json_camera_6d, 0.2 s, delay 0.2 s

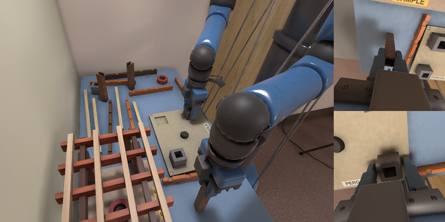R 92 -2 745, -8 74 67, -30 -66 69, 55. L 95 172 439, -8 73 68, -25 -67 70, 21. Base. Camera 1299, 8 -73 -68
{"right": {"position": [0.092, -0.002, 0.745], "rotation": [-0.951, 0.141, -0.274, -0.296, -0.663, 0.688], "gripper": 0.055}, "left": {"position": [0.095, 0.172, 0.439], "rotation": [-0.966, 0.115, -0.233, -0.249, -0.670, 0.699], "gripper": 0.021}, "base": [0.000, 0.000, 0.000]}

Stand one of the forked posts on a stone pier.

{"right": {"position": [0.085, -0.048, 0.731], "rotation": [-0.947, 0.162, -0.278, -0.313, -0.660, 0.683], "gripper": 0.055}, "left": {"position": [0.103, 0.133, 0.417], "rotation": [-0.964, 0.118, -0.237, -0.253, -0.669, 0.698], "gripper": 0.011}, "base": [0.000, 0.000, 0.000]}
